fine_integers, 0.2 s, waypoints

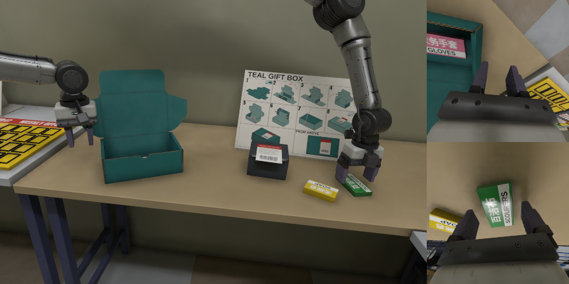R -123 -654 36, 0 0 -100, 3 -100 0, 83. L -33 129 122, 0 0 -100, -25 97 0, 37. Base. Camera -771 -123 457, 90 -14 -42, -13 -99 5
-12318,-65418,3629,-31405,-421,31,8294,-3292,12910,12219,3923,-31133,6,3703,0,0,0

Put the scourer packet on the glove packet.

-12319,-65508,3079,-31404,-417,19,8294,-3211,12849,12191,3924,-31125,-81,3703,-2,10,-1
